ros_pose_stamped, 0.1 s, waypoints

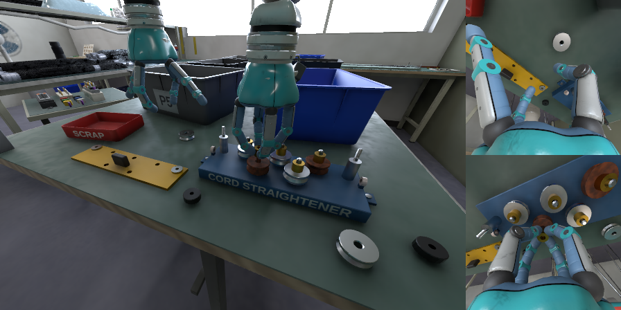R 406 82 69, 0 1 -100, -91 -41 0, 10, tips 0 -12 123, 11 0 122, 0 12 122, -13 0 123. L 447 305 109, -1 -1 -100, 100 0 -1, 45, tips 0 29 123, 93 0 111, 0 -29 123, -96 0 108. Base. Head 22 32. Camera 161 33 212, 78 31 -54, 37 -93 0
right_pose: {position: {x: 0.4059, y: 0.0821, z: 0.0685}, orientation: {x: -0.841, y: 0.541, z: 0.004, w: 0.002}}
right_gripper: {position: 0.0103}
right_thumb: {thumb_x: 0.0000, thumb_y: -0.0120, thumb_z: 0.1227}
right_index: {index_x: 0.0110, index_y: 0.0000, index_z: 0.1225}
right_middle: {middle_x: 0.0000, middle_y: 0.0118, middle_z: 0.1223}
right_ring: {ring_x: -0.0127, ring_y: 0.0000, ring_z: 0.1227}
left_pose: {position: {x: 0.4474, y: 0.3047, z: 0.1092}, orientation: {x: 0.708, y: 0.706, z: -0.005, w: 0.001}}
left_gripper: {position: 0.0450}
left_thumb: {thumb_x: 0.0000, thumb_y: 0.0292, thumb_z: 0.1230}
left_index: {index_x: 0.0933, index_y: 0.0000, index_z: 0.1111}
left_middle: {middle_x: 0.0000, middle_y: -0.0292, middle_z: 0.1227}
left_ring: {ring_x: -0.0962, ring_y: 0.0000, ring_z: 0.1083}
base: {forward: 0.0000, left: 0.0000, turn_left: 0.000}
head: {pan: 0.378, tilt: 0.566}

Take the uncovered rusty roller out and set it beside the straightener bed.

right_pose: {position: {x: 0.4049, y: 0.0695, z: 0.0938}, orientation: {x: -0.841, y: 0.541, z: 0.004, w: 0.001}}
right_gripper: {position: 0.0000}
right_thumb: {thumb_x: 0.0000, thumb_y: 0.0096, thumb_z: 0.1082}
right_index: {index_x: -0.0177, index_y: 0.0000, index_z: 0.0998}
right_middle: {middle_x: 0.0000, middle_y: -0.0170, middle_z: 0.1005}
right_ring: {ring_x: 0.0170, ring_y: 0.0000, ring_z: 0.0999}
left_pose: {position: {x: 0.4395, y: 0.2592, z: 0.1089}, orientation: {x: 0.709, y: 0.706, z: -0.008, w: -0.001}}
left_gripper: {position: 0.0455}
left_thumb: {thumb_x: 0.0000, thumb_y: 0.0295, thumb_z: 0.1231}
left_index: {index_x: 0.0957, index_y: 0.0000, index_z: 0.1088}
left_middle: {middle_x: 0.0000, middle_y: -0.0295, middle_z: 0.1228}
left_ring: {ring_x: -0.0968, ring_y: 0.0000, ring_z: 0.1088}
base: {forward: -0.0008, left: 0.0001, turn_left: -0.001}
head: {pan: 0.372, tilt: 0.564}
